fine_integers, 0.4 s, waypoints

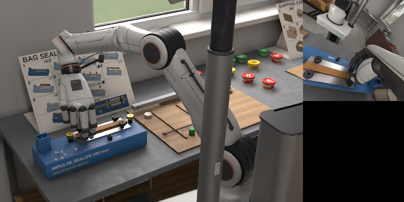R 511 275 104, 0 0 -100, -99 11 0, 25, tips 21 44 177, 34 90 178, 8 90 177, -14 58 88, -31 56 79. Base. Camera -729 631 887, 80 -39 -47, -43 -90 1
51084,27537,10351,-20968,23364,41,2475,2099,4368,17655,3410,8989,17833,840,8955,17735,-1391,5781,8810,-3123,5643,7936,0,0,0

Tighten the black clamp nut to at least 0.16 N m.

51051,27567,10457,-25125,18824,5,2485,2087,4351,17657,3408,8998,17831,836,8937,17733,-1392,5783,9211,-3018,5636,8226,11,6,1
